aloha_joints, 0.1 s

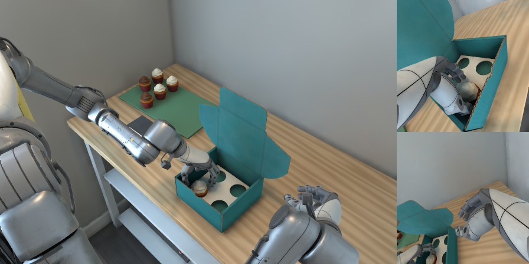R joints 6 46 16 112 84 -71 45, 574 -389 311, 4 85 -52, 98 -13 -14, 22, tips 15 32 134, 25 69 135, 6 70 135, -11 70 131. L joints 33 20 -70 105 9 -72 61, 512 -60 69, -6 -4 -100, -91 42 4, 63, tips 12 -11 134, 26 -91 136, 7 -90 135, -11 -43 71. Torso joints 900. Base. Camera 137 -692 966, 38 63 -67, 84 -54 -3
[0.583, 0.356, -1.227, 1.838, 0.164, -1.262, 1.062, 0.61, 0.012, -0.011, 0.134, 0.026, -0.091, 0.136, 0.007, -0.090, 0.135, -0.011, -0.043, 0.071, 0.104, 0.801, 0.282, 1.958, 1.461, -1.242, 0.778, 0.21, 0.015, 0.032, 0.134, 0.025, 0.069, 0.135, 0.006, 0.070, 0.135, -0.011, 0.070, 0.131, 0.900, 0.000, 0.000, 0.000]

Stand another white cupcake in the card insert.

[0.583, 0.368, -1.173, 1.959, 0.159, -1.416, 1.152, 0.66, 0.012, -0.008, 0.134, 0.026, -0.094, 0.136, 0.007, -0.094, 0.135, -0.011, -0.043, 0.070, 0.104, 0.801, 0.282, 1.960, 1.460, -1.242, 0.780, 0.21, 0.016, 0.032, 0.134, 0.025, 0.069, 0.135, 0.006, 0.069, 0.135, -0.011, 0.070, 0.131, 0.900, 0.000, 0.000, 0.000]
